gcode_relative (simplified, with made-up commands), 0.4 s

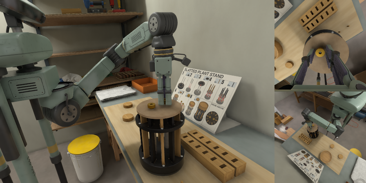R 608 -165 1069, 0 0 -100, -49 -87 0, 35. Base. Camera 382 -645 1272, 24 92 -31, 96 -28 -9

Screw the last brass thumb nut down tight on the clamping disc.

G91 G1 X0.6 Y-0.1 Z-0.2 A-0.1 B-0.4 C47.0 S35.2
